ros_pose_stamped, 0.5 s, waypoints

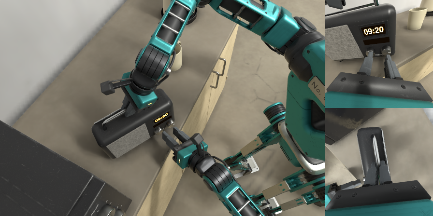R 567 -199 182, 45 -12 -89, 25 -94 25, 12. L 465 -139 56, 35 -89 -29, -91 -24 -35, 34. Camera 514 155 723, -7 -51 -86, -95 29 -10
right_pose: {position: {x: 0.5665, y: -0.1991, z: 0.1824}, orientation: {x: 0.959, y: 0.151, z: 0.219, w: 0.095}}
right_gripper: {position: 0.0116}
left_pose: {position: {x: 0.4650, y: -0.1388, z: 0.0556}, orientation: {x: 0.567, y: -0.567, z: 0.547, w: 0.240}}
left_gripper: {position: 0.0336}

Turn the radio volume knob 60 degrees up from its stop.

right_pose: {position: {x: 0.5668, y: -0.2002, z: 0.1776}, orientation: {x: 0.959, y: 0.151, z: 0.219, w: 0.093}}
right_gripper: {position: 0.0004}
left_pose: {position: {x: 0.4909, y: -0.1356, z: 0.0559}, orientation: {x: 0.678, y: -0.439, z: 0.409, w: 0.425}}
